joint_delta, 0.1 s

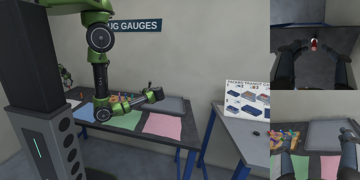R joints 57 -9 116 78 -107 27, 457 -398 181, 93 7 -37, 8 -100 0, 126, tips 0 -75 146, 12 74 147, -12 74 147. L joints 37 44 45 31 -61 127, 652 591 60, 0 0 -100, 99 -12 0, 35, tips 0 27 145, 12 -25 146, -12 -26 147. Torso joints 696. Base. Camera -465 -545 577, 89 26 -38, 28 -96 1

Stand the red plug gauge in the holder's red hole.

Ri500500500 L500500500500500500492t500495500i500505500m500505500 B500500500
